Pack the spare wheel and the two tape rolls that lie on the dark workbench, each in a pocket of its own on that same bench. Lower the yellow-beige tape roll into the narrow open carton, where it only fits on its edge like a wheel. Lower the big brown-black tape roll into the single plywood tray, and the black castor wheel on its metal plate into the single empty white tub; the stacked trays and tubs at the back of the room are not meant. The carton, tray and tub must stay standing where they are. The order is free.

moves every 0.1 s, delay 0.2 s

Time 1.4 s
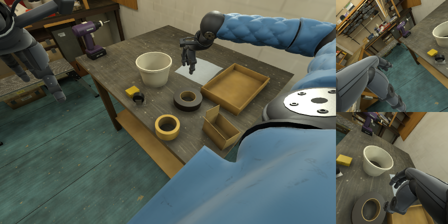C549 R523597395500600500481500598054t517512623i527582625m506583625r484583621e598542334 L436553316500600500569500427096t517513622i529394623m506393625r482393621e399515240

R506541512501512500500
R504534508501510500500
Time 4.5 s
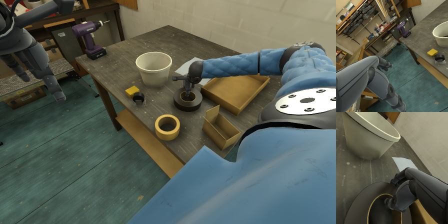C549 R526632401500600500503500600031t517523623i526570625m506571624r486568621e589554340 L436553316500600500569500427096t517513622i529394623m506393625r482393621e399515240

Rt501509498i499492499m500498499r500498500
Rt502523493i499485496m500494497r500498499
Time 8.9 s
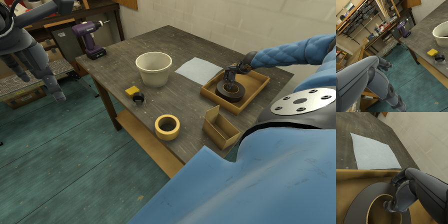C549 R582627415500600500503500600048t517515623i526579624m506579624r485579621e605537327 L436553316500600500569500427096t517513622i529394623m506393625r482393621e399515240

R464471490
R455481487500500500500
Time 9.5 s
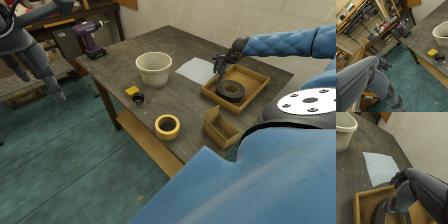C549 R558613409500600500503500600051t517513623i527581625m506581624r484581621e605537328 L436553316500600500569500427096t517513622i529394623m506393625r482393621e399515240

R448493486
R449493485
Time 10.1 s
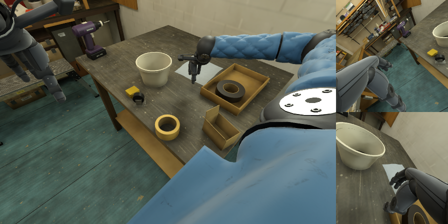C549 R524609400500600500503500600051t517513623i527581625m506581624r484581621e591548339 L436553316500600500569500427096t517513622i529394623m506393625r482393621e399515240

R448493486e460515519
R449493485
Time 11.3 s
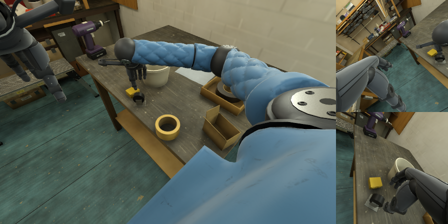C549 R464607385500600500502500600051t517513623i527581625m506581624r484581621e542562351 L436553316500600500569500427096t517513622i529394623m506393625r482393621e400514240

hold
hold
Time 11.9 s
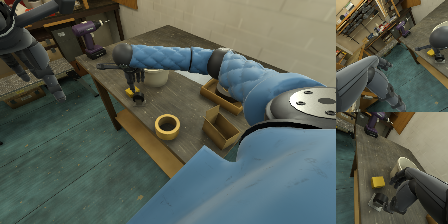C549 R463611385500600500501500600051t517513623i527581625m506581624r484581621e542565350 L436553316500600500569500427096t517513622i529394623m506393625r482393621e400515241

R499524498t500505500i500495500m500496500r500496500e497508497
R500518498t500502500i500499500m500500501
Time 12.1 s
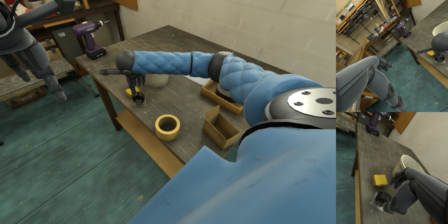C549 R463617385500600500500500600051t517513623i527581625m506581624r484581621e542567349 L436553316500600500569500427096t517513622i529394623m506393625r482393621e400514240

R500508499t501508499i500496499m500498500
Rt500501500i500498500m500498500
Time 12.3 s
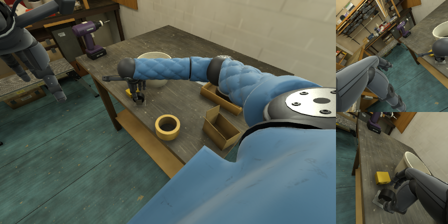C549 R463623385500600500500500600045t517516623i526578625m506578624r485578621e542568349 L436553316500600500569500427096t517513622i529394623m506393625r482393621e400514240

Rt500505500i500496500
Rt500511498i499493499m500496499r501494500
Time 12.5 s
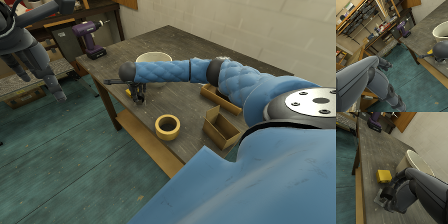C549 R463624385500600500500500600042t517519623i526577624m506578625r485577621e542569349 L436553316500600500569500427096t517513622i529394623m506393625r482393621e400514240

Rt500503500i500496500m500496500r500496500
Rt500502500i500496500m500496500r500496500
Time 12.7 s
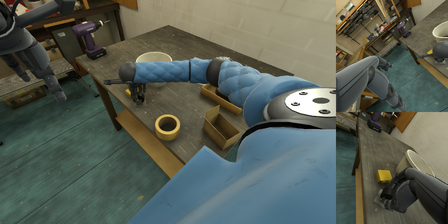C549 R463624385500600500500500600039t517520623i526575625m506576624r485577621e542569349 L436553316500600500569500427096t517513622i529394623m506393625r482393621e400515240

Rt500500501i500497501m500496501r500496500
Rm500496501r500496500
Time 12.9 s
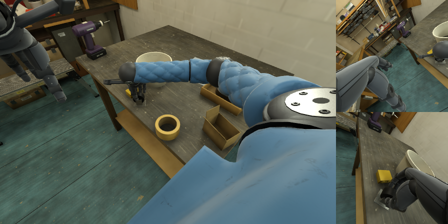C549 R463624385500600500500500600031t517525623i526571624m506574624r485573621e542569349 L436553316500600500569500427096t517513622i529394623m506393625r482393621e400514240

Ri500496500m500495500r500496500
Rt500503500i499495500m500495500r500496500
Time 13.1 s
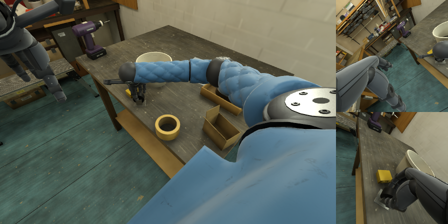C549 R463624385500600500500500600029t517525623i526570625m506572625r485571621e542569349 L436553316500600500569500427096t517513622i529394623m506393625r482393621e400514240

Rt500503500i499495500m500494500r500496500
Rt500503500i500497500m500495500r500496500
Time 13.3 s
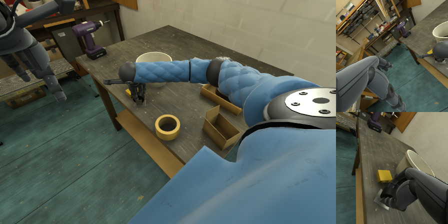C549 R463624385500600500500500600026t517526623i525567625m506569625r485568621e542569349 L436553316500600500569500427096t517513622i529394623m506393625r482393621e400514240

Rt500499500m500499500r500496500
Rt501513496i499492497m500497498r501494500
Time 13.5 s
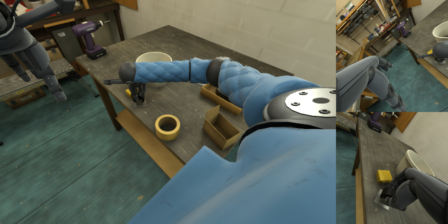C549 R463624385500600500500500600022t517527623i525565625m506566625r486566621e542569349 L436553316500600500569500427096t517513622i529394623m506393625r482393621e400514240

Rt503527491i499485495m500493497
Rt504535486i498480493m500491496r500496499
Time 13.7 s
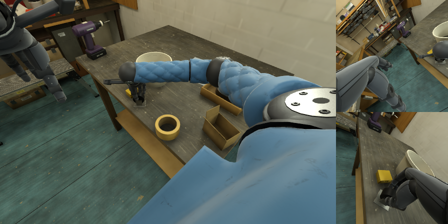C549 R463624385500600500500500600022t517526624i525565625m506565625r486564621e542569349 L436553316500600500569500427096t517513622i529394623m506393625r482393621e400514240

Rt503533486r500495498
Rt503533485i498479492m500490496
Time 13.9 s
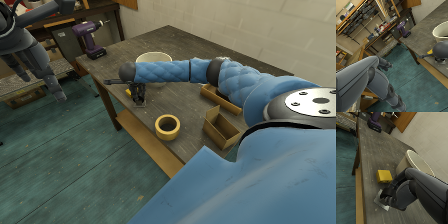C549 R463624385500600500500500600019t518529623i525564624m506564624r486563621e542569349 L436553316500600500569500427096t517513622i529394623m506393625r482393621e400514240

Rt503533486
hold
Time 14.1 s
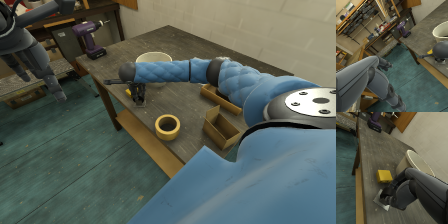C549 R463624385500600500500500600018t517530623i525564625m506564624r486563621e542569349 L436553316500600500569500427096t517513622i529394623m506393625r482393621e400514240

R501497499500499500500
R501488499
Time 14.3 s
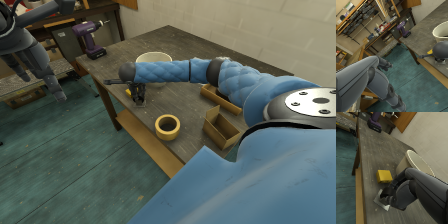C549 R463624385500600500500500600018t517529623i525564625m506564624r486563621e542569349 L436553316500600500569500427096t517513622i529394623m506393625r482393621e400514240

R500476499
R499462498501498500500
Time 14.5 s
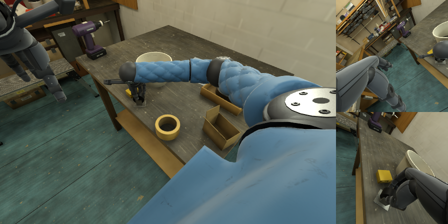C549 R464623385500600500500500600018t517529623i525564625m506564624r486563621e542568349 L436553316500600500569500427096t517513622i529394623m506393625r482393621e400514240

R500453499500497500500
R502449505500497500500e502478506
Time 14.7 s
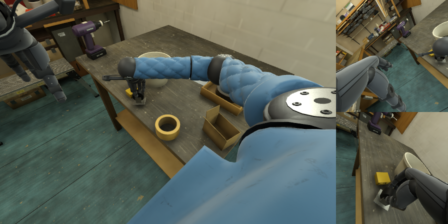C549 R463615385499600500498500600018t516530623i525564625m506564624r486561620e543565350 L436553316500600500569500427096t517513622i529394623m506393625r482393621e400514240

R505450512500496500500e503476506
R509456523500495500500
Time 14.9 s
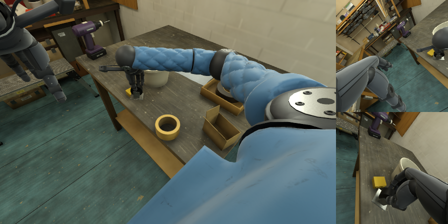C549 R464605386499600500496500600018t515530623i525564625m506565625r486559620e544561351 L436553316500600500569500427096t517513622i529394623m506393625r482393621e400514240

R513464534500496500500
R515473542500496500500t507532486r500499500
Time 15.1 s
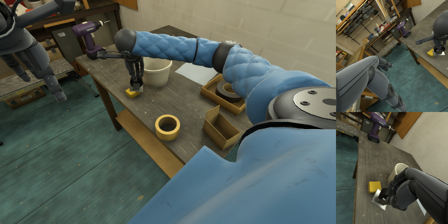C549 R465595391499600500492500600018t514530623i525563625m506565625r486558619e546556353 L436553316500600500569500427096t517513622i529394623m506393625r482393621e400515240

R516479545500496500500
R517482546501496500500
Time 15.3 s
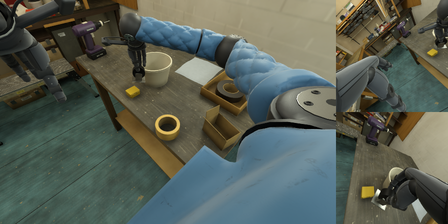C549 R469589400499600500489500599018t514530623i525563625m506565625r486558619e547553353 L436553316500600500569500427096t517513622i529394623m506393625r482393621e400515240

R517482546501497500500
R517486546501496500500
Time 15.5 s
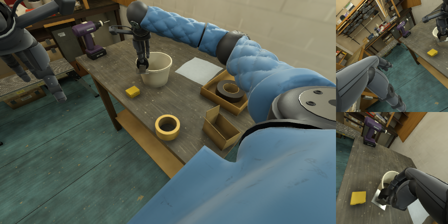C549 R472586411500600500486500599018t515530623i525564625m506565625r486557619e547551353 L436553316500600500569500427096t517513622i529394623m506393625r482393621e399515240

R516494544501495500500
R513513536501495500500t508532486r500499500
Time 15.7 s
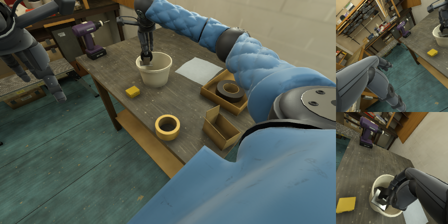C549 R476583422500600500483500599018t515530623i525564625m506565625r487557619e545549353 L436553316500600500569500427096t517513622i529394623m506393625r482393621e399515240

R509532525501495500500e487507499
R505545512501496500500e492515498
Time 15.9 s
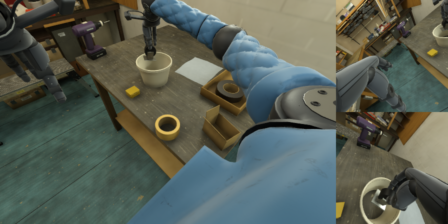C549 R479585430500600500479500598018t515530623i525564625m506565625r487557619e542549353 L436553316500600500569500427096t517513622i529394623m506393625r482393621e399515240

R501549502501497500500e494520497
R499547497501498500500
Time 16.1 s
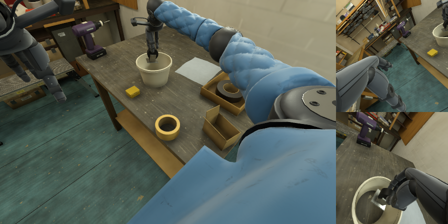C549 R481595434500600500476500597018t516530623i525564625m506565625r487556619e541552353 L436553316500600500569500427096t517513622i529394623m506393625r482393621e399515240

R500541497
R500536498
